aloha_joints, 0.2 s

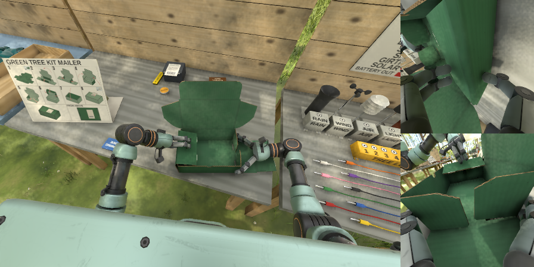R joints 13 11 67 88 -98 -4, 454 -98 34, -9 98 -19, 99 7 -14, 126, tips 0 -94 133, 12 98 131, -12 97 132. L joints -6 8 120 44 -88 -79, 445 123 69, 32 -60 -73, 12 79 -60, 51, tips 0 34 132, 12 -34 133, -12 -34 133. Torso joints 711. Base. Head 7 56. Camera 123 9 660, 55 7 -83, 12 -99 0
[-0.097, 0.134, 2.086, 0.762, -1.534, -1.384, 0.40, 0.000, 0.034, 0.132, 0.012, -0.034, 0.133, -0.012, -0.034, 0.133, 0.227, 0.191, 1.168, 1.543, -1.703, -0.061, 1.00, 0.000, -0.094, 0.133, 0.012, 0.098, 0.131, -0.012, 0.097, 0.132, 0.711, 0.000, 0.000, 0.000, 0.120, 0.980]

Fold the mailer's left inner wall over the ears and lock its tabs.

[-0.080, -0.033, 2.086, 0.468, -1.656, -1.415, 0.39, 0.000, 0.034, 0.132, 0.012, -0.033, 0.133, -0.012, -0.033, 0.133, 0.227, 0.190, 1.168, 1.542, -1.706, -0.061, 1.00, 0.000, -0.092, 0.134, 0.012, 0.096, 0.133, -0.012, 0.098, 0.131, 0.711, 0.000, 0.000, 0.000, 0.118, 0.980]
